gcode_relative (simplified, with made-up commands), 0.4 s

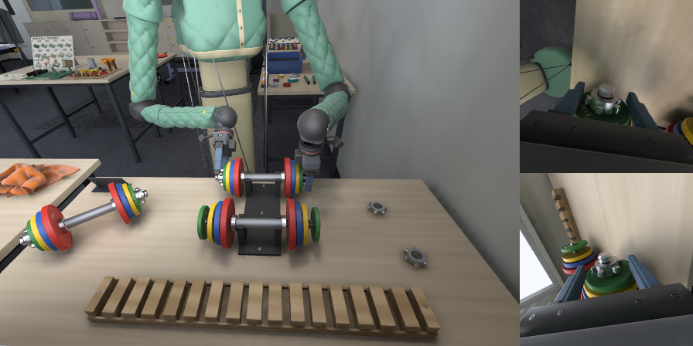R 533 -127 888, 78 -26 -57, -54 18 -82, 72. L 643 141 873, -13 5 -99, 94 -31 -14, 72. Base. Camera 1212 -159 1365, -78 19 -59, 26 96 -3

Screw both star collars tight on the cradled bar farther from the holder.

T1 G91 G1 X23.1 Y-7.4 Z-16.9 A-0.1 B-0.1 C0.0 S71.6
T2 G91 G1 X-2.0 Y1.7 Z-8.0
